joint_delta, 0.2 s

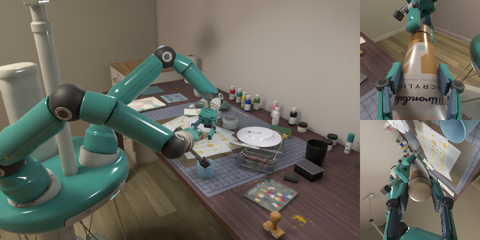R joints -30 55 84 68 55 6, 444 262 980, -25 90 -34, -50 -43 -76, 38. L joints 48 30 95 45 90 39, 422 342 950, 25 -93 -27, -97 -26 0, 60. Torso joints 478. Camera 910 -496 1443, -52 75 -41, 82 57 -1

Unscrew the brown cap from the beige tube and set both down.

R501499507514497205490 L501500502502499500490
